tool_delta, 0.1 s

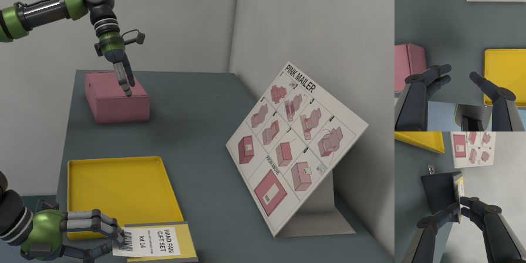R -99 500 601, 97 16 19, 15 -99 3, 0, tips 0 -7 144, 12 6 146, -12 6 146. L -150 400 1096, 31 94 14, 16 9 -98, 34, tips 0 26 146, 12 -25 147, -12 -25 147. Base. Camera 584, 4 43 90, 100 -9 0

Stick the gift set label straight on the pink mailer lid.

R500514494506500499500t500509496i500494497m500492496 L500500500500500500499t500500500i500500500m500500500 B500500500
